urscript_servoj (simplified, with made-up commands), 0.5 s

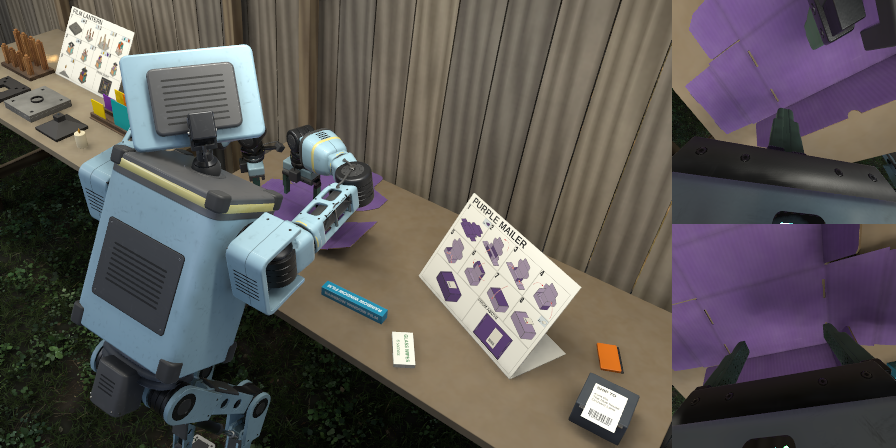R joints 125 5 -98 75 97 -84 70, 539 25 113, -1 0 -100, -1 -100 0, 104. L joints 122 38 -91 114 86 -90 32, 477 154 125, 9 3 -100, -67 -73 -9, 0. Torso joints 374. Base. Camera -785 -965 1324, 66 42 -62, 57 -82 4
right: servoj([2.1732, 0.0824, -1.7134, 1.3005, 1.6972, -1.4688, 1.2150])
right: rq_move(14)
left: servoj([2.1225, 0.6705, -1.5948, 1.9812, 1.4994, -1.5679, 0.5648])
left: rq_move(255)
set_torso([0.374])
set_base([0.000, 0.000, 0.0000])

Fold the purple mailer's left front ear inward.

right: servoj([2.0570, -0.0109, -1.7949, 1.1911, 1.6240, -1.3496, 1.2101])
left: servoj([2.1534, 0.9375, -1.6389, 2.3215, 1.4176, -1.5140, -0.0276])
left: rq_move(254)
set_torso([0.367])
set_base([0.000, 0.000, 0.0002])
